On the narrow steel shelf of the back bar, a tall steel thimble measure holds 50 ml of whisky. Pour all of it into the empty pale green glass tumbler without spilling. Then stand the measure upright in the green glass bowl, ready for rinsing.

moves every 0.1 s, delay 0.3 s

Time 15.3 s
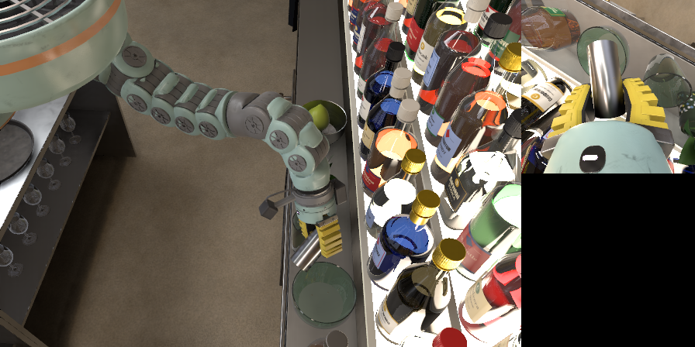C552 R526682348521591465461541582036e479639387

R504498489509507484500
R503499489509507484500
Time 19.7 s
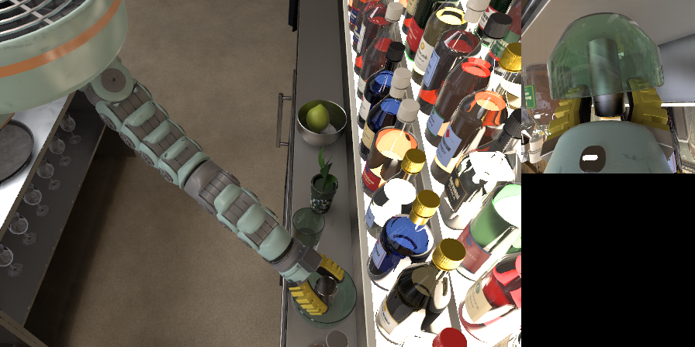C552 R529702333571557458551500586050e461662380

R477476512e493499528
R470472511500500499508e493495533
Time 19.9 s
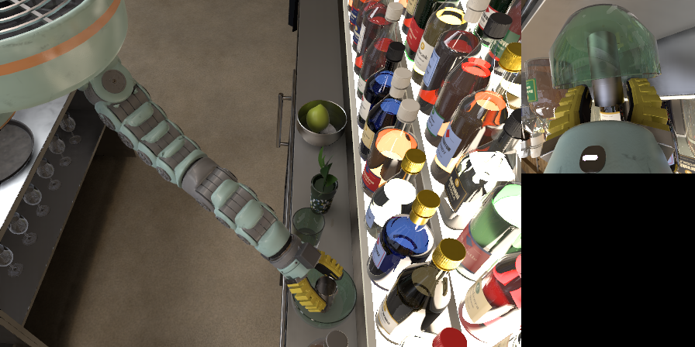C552 R528700334571557458551500586050e459662381

R462473509
R464480509500500500511
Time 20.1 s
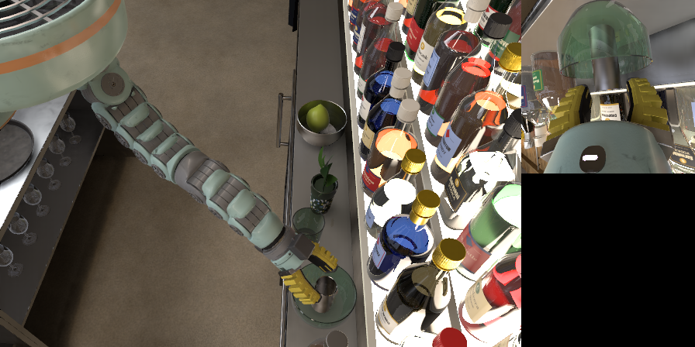C552 R524696337570558459551500586050e456664388

R473487508
R483491505
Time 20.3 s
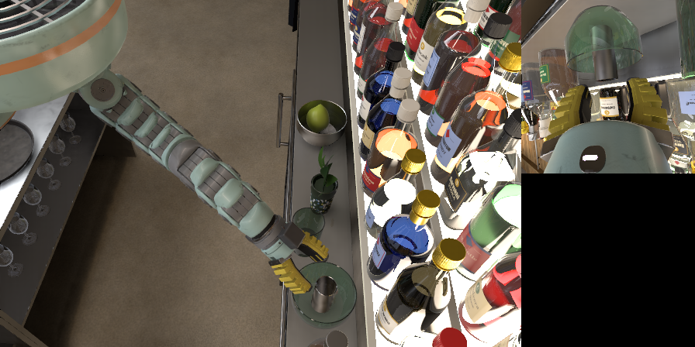C552 R517689339571557458551500586050e454663394

R493497503
hold
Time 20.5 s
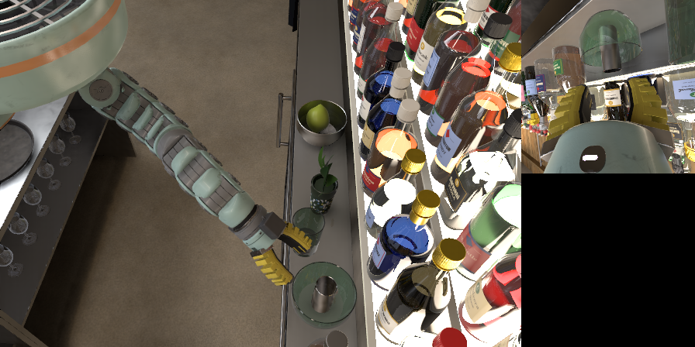C552 R510685341571557458551500586054e451663398

hold
hold
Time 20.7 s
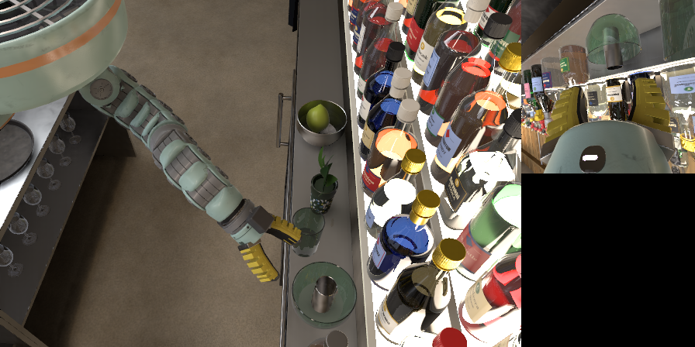C552 R507684342571557458551500586062e451664398

hold
hold
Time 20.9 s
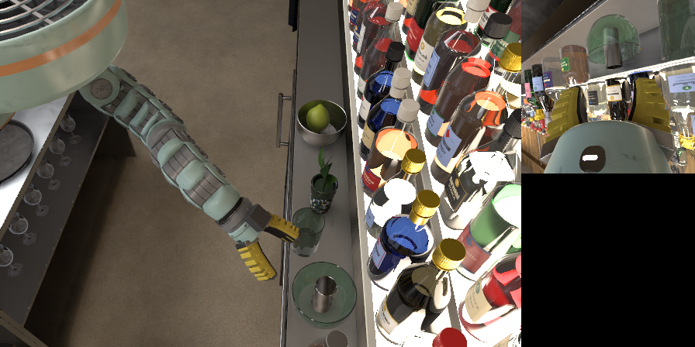C552 R507683342571557459551500586062e450664398

hold
hold
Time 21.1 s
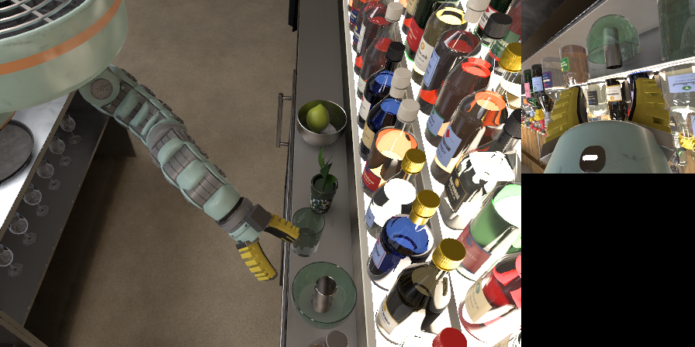C552 R507683342571557459551500586062e450664398

hold
hold
